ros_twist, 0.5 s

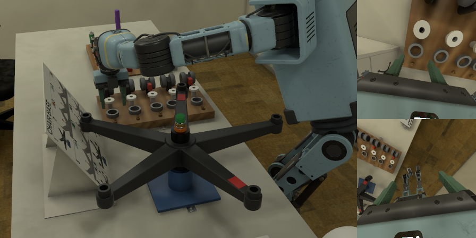R 402 -159 454, 0 0 -100, 0 -100 0, 110. L 566 345 57, -2 0 -100, -66 -75 1, 61. Base. Camera -319 1386 803, 44 -73 -52, -86 -51 0

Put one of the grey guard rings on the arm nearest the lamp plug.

right_twist: {linear: {x: 0.000, y: 0.000, z: 0.000}, angular: {x: 0.00, y: 0.00, z: 0.00}}
right_gripper: {position: 0.110}
left_twist: {linear: {x: 0.024, y: -0.011, z: -0.010}, angular: {x: 0.00, y: 0.00, z: 0.00}}
left_gripper: {position: 0.061}
cmd_vel: {linear: {x: 0.000, y: 0.000}, angular: {z: 0.000}}
